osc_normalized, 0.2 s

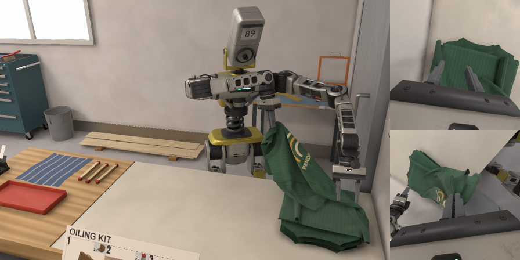R 308 89 1130, 23 15 -96, -90 -35 -27, 3. L 656 273 964, 40 -12 -91, -46 -89 -8, 49. Base. Camera 1659 -362 1729, -91 8 -40, 10 99 -4

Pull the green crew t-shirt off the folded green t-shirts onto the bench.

[0.000, 0.000, 0.000, 0.000, 0.000, 0.000, 1.00, 0.056, 0.058, -0.080, 0.039, -0.057, -0.001, 0.11, 0.000, 0.000, 0.000]
